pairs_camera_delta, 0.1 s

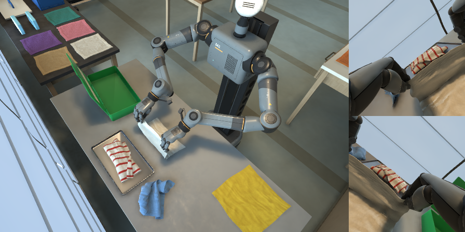R -183 25 1224, -27 74 61, -70 28 -66, 0, tips 12 43 122, 24 48 124, 6 54 128, -13 48 121. L -49 151 1127, -30 71 64, 76 -23 60, 0, tips 13 -43 123, 24 -49 124, 6 -51 127, -13 -48 120. Base. Camera 1106, 3 -60 -80

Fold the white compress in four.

R: position x=+12 y=-5 z=+8 rotation rx=-2.0 ry=-1.8 rz=+1.4 thumb thumb_x=+10 thumb_y=+34 thumb_z=-20 index index_x=-2 index_y=-21 index_z=-11 middle middle_x=+0 middle_y=-18 middle_z=-10 ring ring_x=+0 ring_y=+1 ring_z=+0 | L: position x=+12 y=-6 z=+9 rotation rx=-1.9 ry=-2.0 rz=+1.2 thumb thumb_x=+9 thumb_y=-36 thumb_z=-20 index index_x=-2 index_y=+23 index_z=-13 middle middle_x=+0 middle_y=+15 middle_z=-9 ring ring_x=+0 ring_y=-1 ring_z=+0 | base forward=+0 left=+0 turn_left=+0.0
